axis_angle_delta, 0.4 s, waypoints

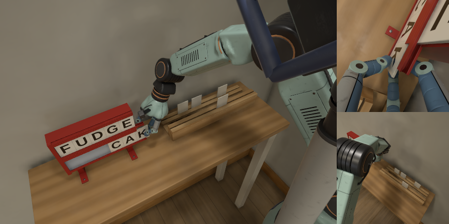R 394 420 96, -12 44 -89, 97 24 -1, 0, tips 0 -10 146, 6 4 146, -6 4 146. Base. Camera -154 444 765, 67 -14 -73, -25 -97 -5

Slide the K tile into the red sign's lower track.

position: -0.2 0.5 0.0; rotation: 0.94 -0.32 0.15 0.1; thumb: 0.0 -0.1 0.0; index: 0.1 0.1 0.0; middle: -0.1 0.1 0.0
base: 0.0 0.0 0.0
